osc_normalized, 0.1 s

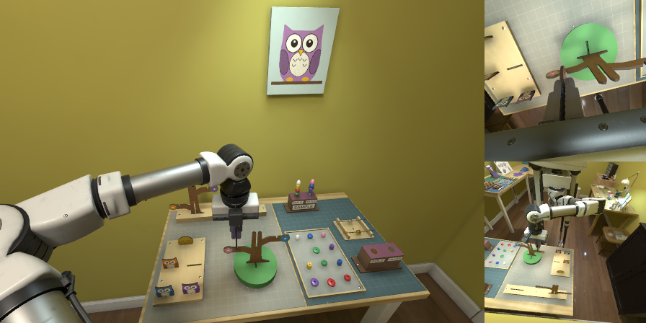R 622 -136 158, 1 -1 -100, -27 -96 1, 3. Base. Camera 256 -29 605, 82 -28 -51, -32 -95 0

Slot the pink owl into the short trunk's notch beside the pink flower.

[0.002, 0.000, 0.000, 0.000, 0.000, 0.000, 0.99, 0.000, 0.000, 0.000]
